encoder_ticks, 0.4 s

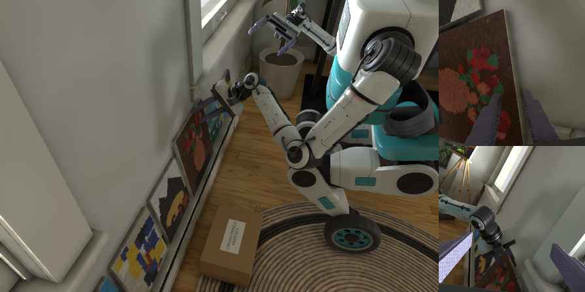R joints -8 29 19 127 -71 72 -76, 383 -151 699, 35 93 -7, 88 -30 37, 128. L joints 24 13 -46 102 -15 -77 -39, 580 94 485, 78 7 -62, 62 0 78, 36. Torso joints 16. Camera 258 943 1148, 20 -71 -67, -96 -27 0
1952,2378,2267,3488,1239,2865,1184,128,2325,2192,1519,3204,1881,1168,1601,36,16

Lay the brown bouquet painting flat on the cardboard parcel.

1952,2377,2267,3488,1239,2865,1183,128,2327,2191,1519,3196,1880,1176,1603,36,16
